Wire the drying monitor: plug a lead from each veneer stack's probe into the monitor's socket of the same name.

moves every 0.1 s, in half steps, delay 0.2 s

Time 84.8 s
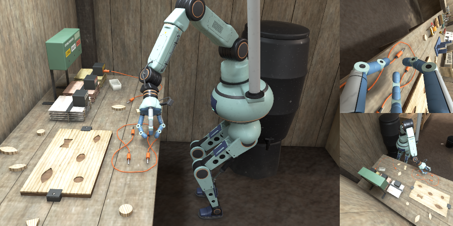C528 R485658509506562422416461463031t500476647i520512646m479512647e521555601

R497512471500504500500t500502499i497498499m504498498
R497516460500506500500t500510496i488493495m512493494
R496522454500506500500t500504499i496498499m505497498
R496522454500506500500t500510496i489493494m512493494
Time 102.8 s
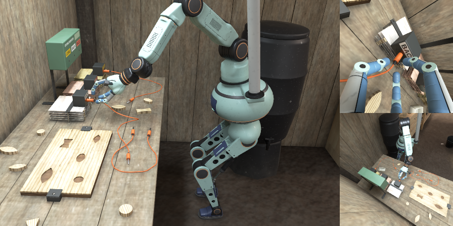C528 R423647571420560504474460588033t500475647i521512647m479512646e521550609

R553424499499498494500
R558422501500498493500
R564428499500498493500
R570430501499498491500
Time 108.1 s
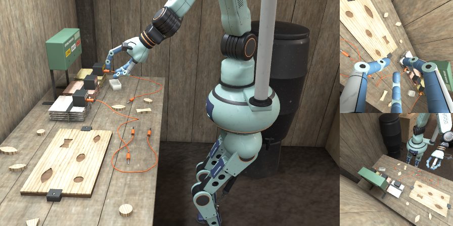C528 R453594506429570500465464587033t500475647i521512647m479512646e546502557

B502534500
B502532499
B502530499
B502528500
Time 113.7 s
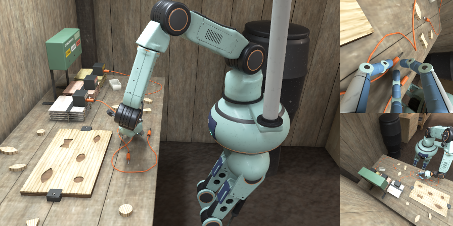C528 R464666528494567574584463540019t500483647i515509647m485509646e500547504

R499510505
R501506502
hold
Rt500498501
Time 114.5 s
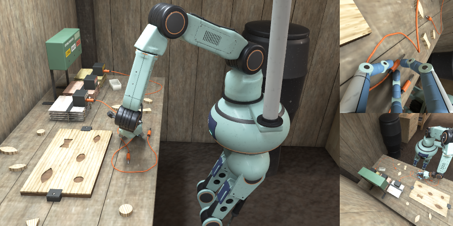C528 R464668529495567574584464539018t500484646i515509647m485509646e499549505

Rt500508501
Rt500508501m506496500
Rt500508501m506496500
Rt500509500m505493500
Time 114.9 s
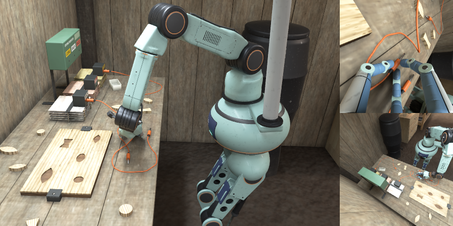C528 R464668529495567574584464539014t500488647i515509647m487510648e499549505

Rt500512497m505490498
Rt500515494
Rt500517490
Rt500513491
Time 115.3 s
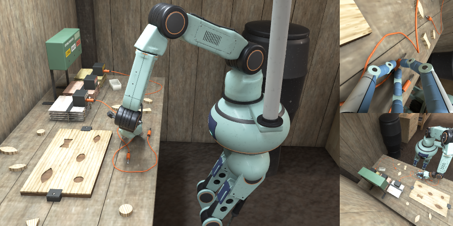C528 R464668529495567574584463539013t500492649i515509647m488512650e499549505

Rt500507493
hold
hold
hold
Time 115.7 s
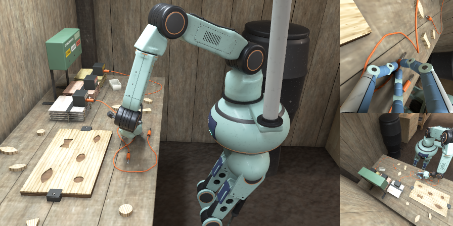C528 R464669530495567574584463539012t500494645i515509647m487514650e499549505

Rt500500501m504490497
R500502500t500500501m501497499
Rt500499500i501501500m499501500
R500500500t500499498i503502500m497502500
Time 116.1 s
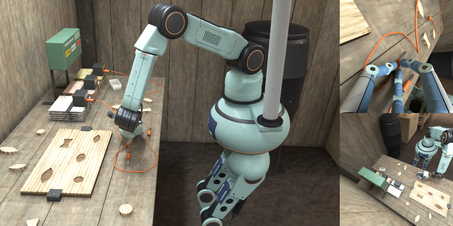C528 R464669530495567574584463539013t500492646i515509647m488514650e499549505

Rt500497499i505503500m495503500
Rt500484500i509505500m487503497
Ri505503500m488502496
Rt500489501i501500500m489500496
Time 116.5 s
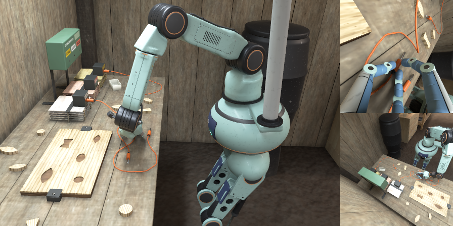C528 R464669530495567574584463539020t500489645i519511647m486516650e499549505

Rt500492502m493498498
Rt500495502i498499499m496496499
Rt500503499i490494495m508491497
Rt500511495i481489490m519486492
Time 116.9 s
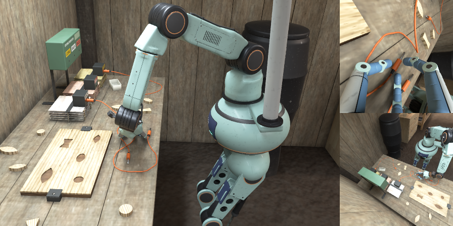C528 R464668530495567574584463539032t500480645i521512646m477516644e499549505

Rt500518491i475485484m526483486
Rt500492503i508504504m495503504
R500496500
R500492493t500486506m486508508
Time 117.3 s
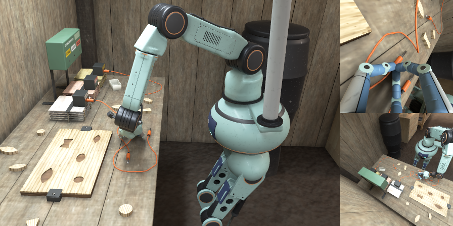C528 R464669529495567574584463539001t500490641i506503638m493504638e499549505

R501488486500498500500i507505503
R500482477
R501476467
R503474461
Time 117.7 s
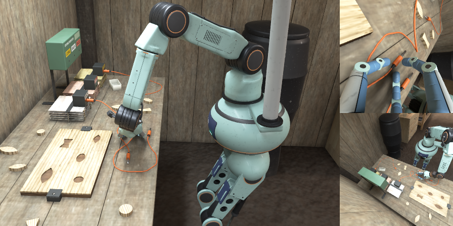C528 R464666527494567574584463540031t500476647i521512646m479512646e500547504

R503476461
R502476464
R501478467
R502484476
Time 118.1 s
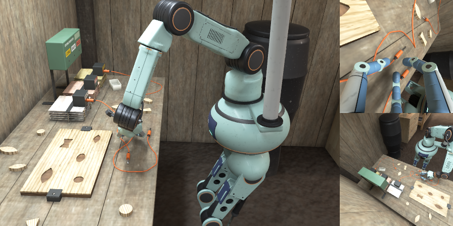C528 R464660518494567574584463540032t500476647i521512646m479512646e504545500

R501490486500502500500
R500496493
hold
R500500500
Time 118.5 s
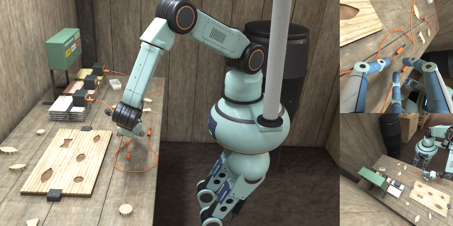C528 R465658515495567574584463539032t500476647i521512646m479512646e505544499

hold
R501500502t500505500i496498500m504498500
R499498510
R499496522t500505500i496498500m504498500
R497492539t500503499i497498499m503498499
R495490551501502502500t500510496i488493494m512493494
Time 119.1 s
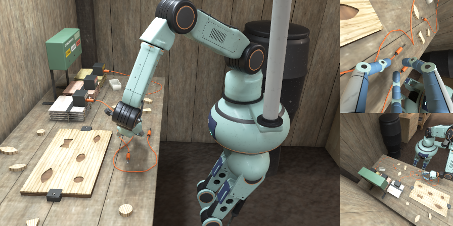C528 R465657516495567574584463539025t500480647i518511646m482510646e505543500

R495488559t500505498i495497498m506497498
R496492560501502502500t500510496i488493494m512493494
R497504546t500495503i505503504m495503504
R499518533500500500500t500494503m493504504
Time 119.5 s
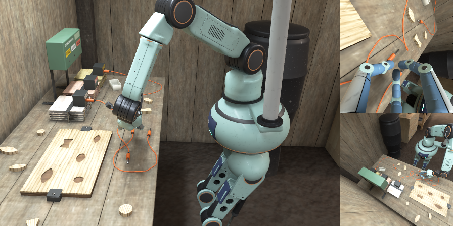C528 R464655527495567574585464538008t500487644i510506643m490506643e504539507

R499532514499496498500
R501538502499494498500i504502501
R502532496499496498500t500499500
R502522496499498498500
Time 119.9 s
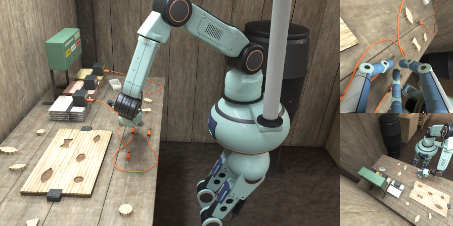C528 R463660533494567574584463540018t500483647i514509647m485508647e501543508

R501512497
hold
hold
hold
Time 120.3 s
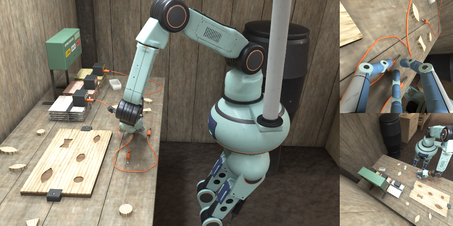C528 R464664533494567574583463541020t500482646i516509646m484509647e500545507

R499504503500498500500
R499510503
R499516503500498500500
R499518503
R499514503
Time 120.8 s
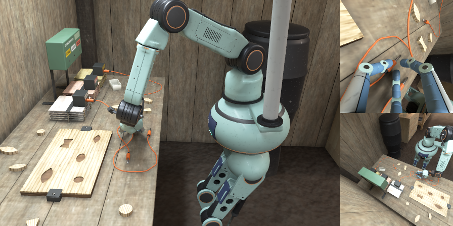C528 R463666533493567574583463542020t500482646i516509646m484509647e499546507

R500510500
R500504500
hold
Rt500498501
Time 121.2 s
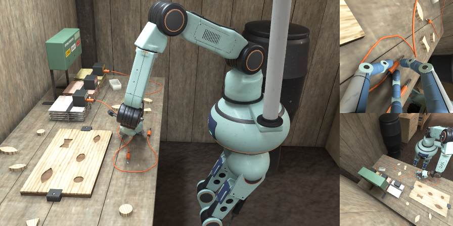C528 R463668533493567574583463542019t500484646i516509646m484509647e498548507

hold
Rt500499501m506496500
Rt500508501
Rm506496500
Rm507496500
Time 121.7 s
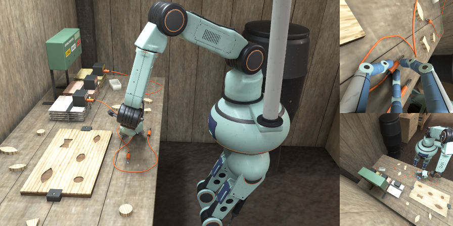C528 R463668533492567574583463542016t500485646i516509646m487508648e498548507

Rm507493498
Rm507492497
hold
Rm506492497
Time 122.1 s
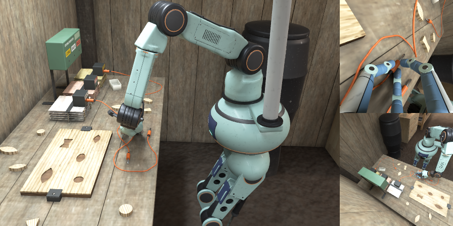C528 R463668533492567574583463542014t500488648i516509646m488510650e498548507

hold
hold
R500488500500498500500
R499470494500496500500
R499446482502492499500
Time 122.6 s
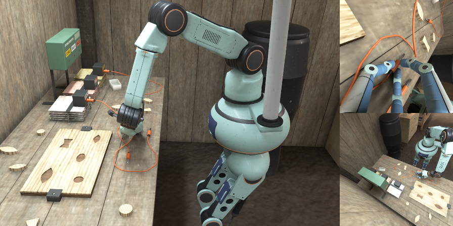C528 R463667533492567574583463543014t500488648i516509646m488509650e499547507

R499430466502486499500
R500426449499482498500
R499426436499480498500
R500428428499480498500
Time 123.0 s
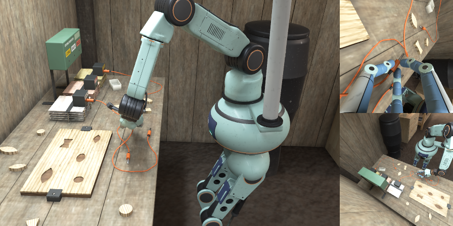C528 R463654526485567573578463551014t500487649i516509646m488509650e506536506

R503430426499478498500
R507426429497478499500
R508418435497478499500
R509414448497478499500
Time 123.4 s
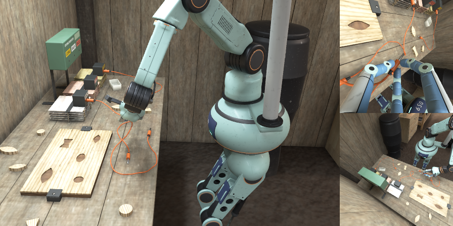C528 R463640512475568569569463562014t500487649i516509646m488509650e515529504

R508408458496476500500
R506404475496476500500
R504402495496478500500
R500408521496480500500
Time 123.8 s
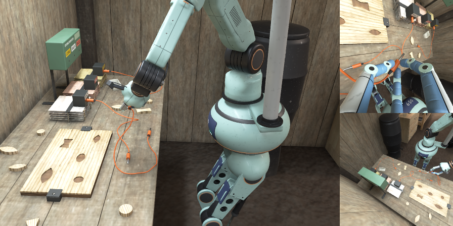C528 R465618501462570561556465575014t500487649i516509646m488509650e530514509

R495414542496480500500
R488428563498482501500
R483436577500484500500
R481450586502484499500
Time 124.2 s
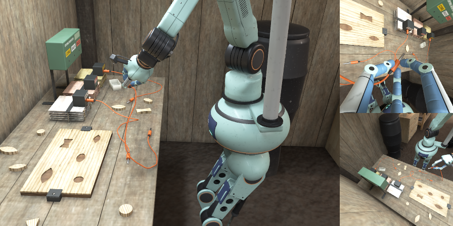C528 R464599509453571552544468584014t500487649i516509646m488509650e543502524

R479456591502484499500
R483464589502486499500
R484470584503486501500
R487478561503490501500
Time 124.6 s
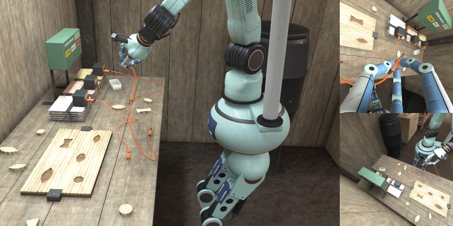C528 R459589528448571547533467588014t500487649i516509646m488509650e553497538

R492486537503494501500
R496494516
R500498504501498502500
hold
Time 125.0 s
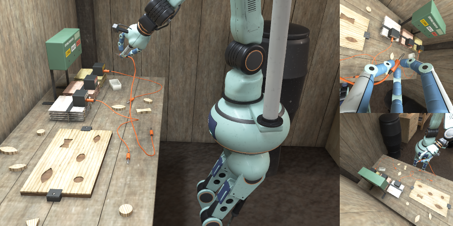C528 R457586538445570545529465589014t500487649i516509646m488509650e558496542

hold
hold
R495508512499498498500
R491518528497496495500
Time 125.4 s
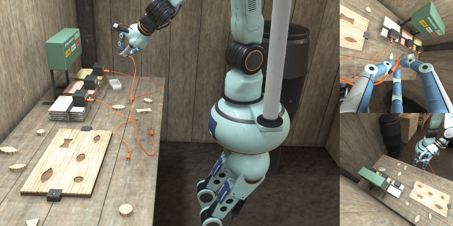C528 R457586538444570545528465589014t500487649i516509646m488509650e559496542

R486532552495490491500
R483544570494486490500
R480552581494484490500
R479556587492482491500
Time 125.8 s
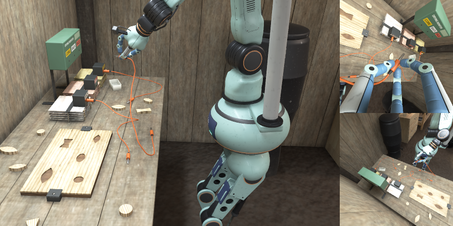C528 R455592548445574539520466592014t500487649i516509646m488509650e557496543

R480554588493482492500
R481556590494482494500
R480556588494482497500
R477556588496482500500
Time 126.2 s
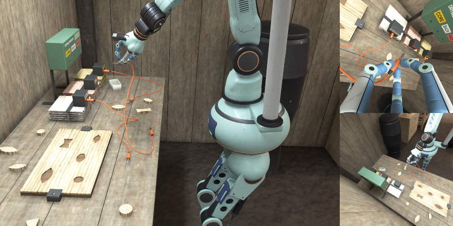C528 R450605567446579528505470595014t500487649i516509646m488509650e549498546

R477556588497482502500
R478556585497482502500
R476558586499482505500
R476560586501482506500
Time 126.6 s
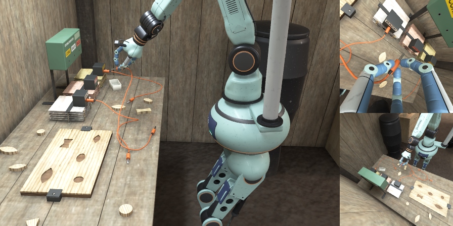C528 R445617585443580517492473596014t500487649i516509646m488509650e536503555

R474560587503484510500
R473562581503484510500
R473568576504486511500
R470572571504486511500
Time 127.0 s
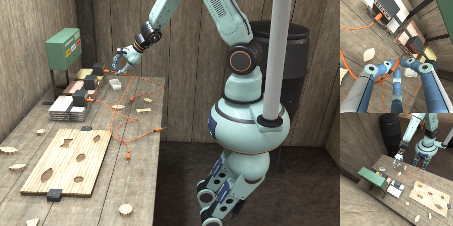C528 R440629601437577511483472594014t500487649i516509646m488509650e526511565

R468574560506486510500
R471572549506488510500
R478554534505492509500
R485536518504494507500
